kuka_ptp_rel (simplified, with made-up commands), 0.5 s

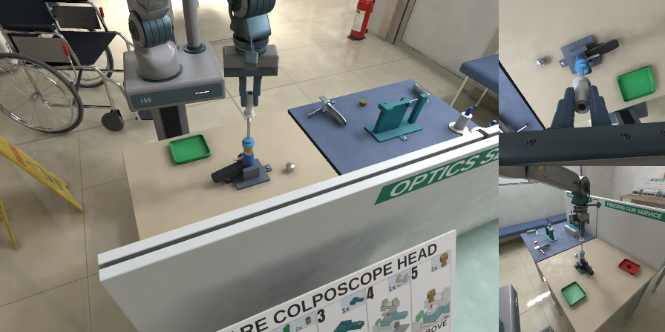R joints -22 27 -3 82 2 72 -150, 576 190 256, 0 0 -100, -19 -98 0, 17. Torso joints 485. Base. Camera 1160 16 676, -66 20 -72, 28 96 1

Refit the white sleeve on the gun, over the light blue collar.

PTP_REL {A1 0.54, A2 2.71, A3 0.89, A4 6.06, A5 -0.25, A6 -8.82, A7 0.21}
GRIP(0.3)
